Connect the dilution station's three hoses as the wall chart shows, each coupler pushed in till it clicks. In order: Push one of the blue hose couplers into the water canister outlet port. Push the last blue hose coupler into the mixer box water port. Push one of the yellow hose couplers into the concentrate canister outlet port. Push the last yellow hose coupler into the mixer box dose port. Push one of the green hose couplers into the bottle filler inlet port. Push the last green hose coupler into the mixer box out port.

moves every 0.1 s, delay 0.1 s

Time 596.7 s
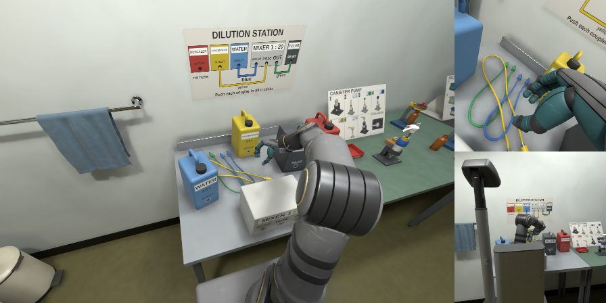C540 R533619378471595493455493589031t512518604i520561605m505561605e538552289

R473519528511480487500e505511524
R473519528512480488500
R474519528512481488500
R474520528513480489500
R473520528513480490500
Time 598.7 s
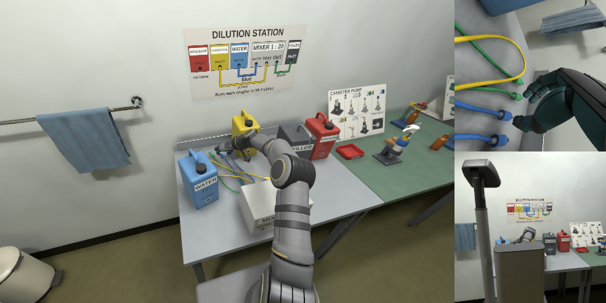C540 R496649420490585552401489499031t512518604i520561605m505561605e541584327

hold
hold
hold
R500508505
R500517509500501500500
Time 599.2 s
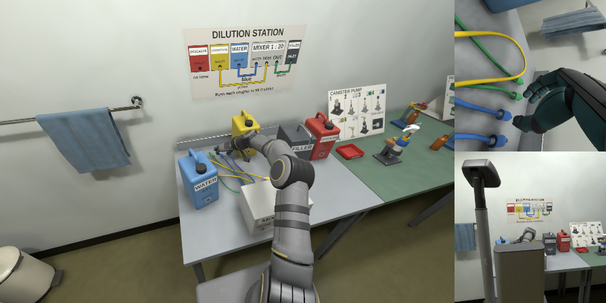C540 R496649421490584553401489498031t512518604i520561605m505561605e542585327

R500524513
R500526514
R499523513500501500500
R498520511
R498516509
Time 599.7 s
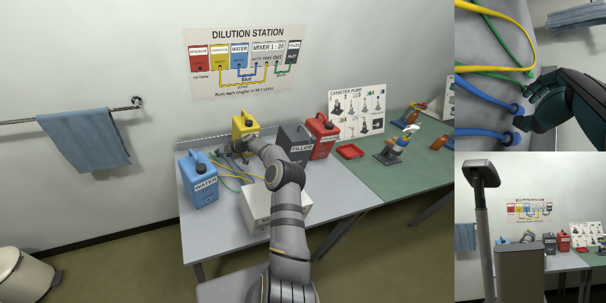C540 R495658426490584553401489499031t512518604i520561605m505561605e540593331

R498512507
R499508504
hold
hold
Rt502499500
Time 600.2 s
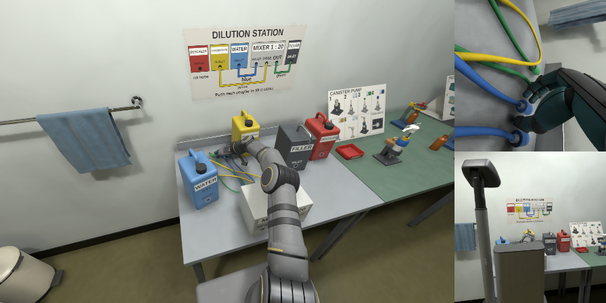C540 R495661428490584553401489499030t511518604i520561605m505561605e538598333

hold
Rt503499501
Rt502501501i500499501m500498501
R500501500t502504500i500496500m500496500
R501500500499500501500t502505500i500496500m500495500
Ri500495500m500494500
R501500500t501504500i500495500m500495500
Rt501504500i500495500m500497500
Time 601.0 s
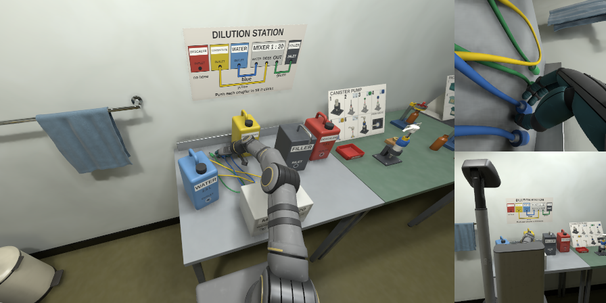C540 R495661428490584553401488499022t512522604i520557605m505556606e538598333

Rt501499500i500494500m500501500
Ri500494500
Ri500494500
Ri500493499
Ri500493499
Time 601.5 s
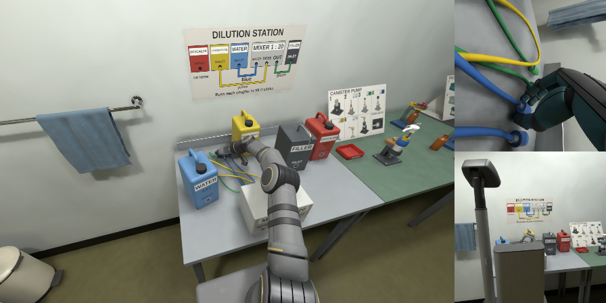C540 R495661428489584553401488499020t512521604i520551606m505556606e538598333

Ri500493499
R501499499t501506499i500497499m500497499
R503490495t501514497i499494498m500493498
R504477490t502521494i498492496m500490496
R504463490t502517495i498491496m500493497
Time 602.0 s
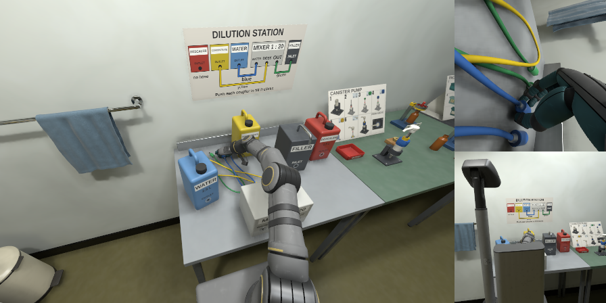C540 R495660427490584553401488499015t513523604i520548606m505553605e539597332

R502456492t501514496m500494498
R501458495
R501464497
R501476498
R500487499
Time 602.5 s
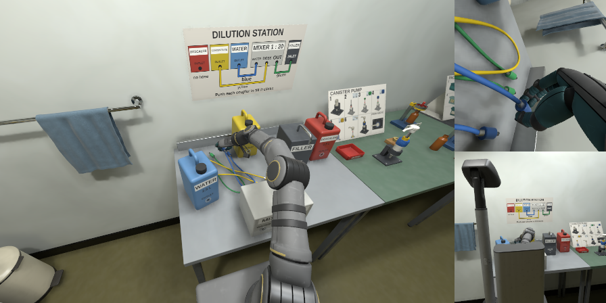C540 R496645424490584553401488500014t513524604i520548605m506553605e540587328

hold
R500498500
hold
hold
R502483496
R503466492501500500500
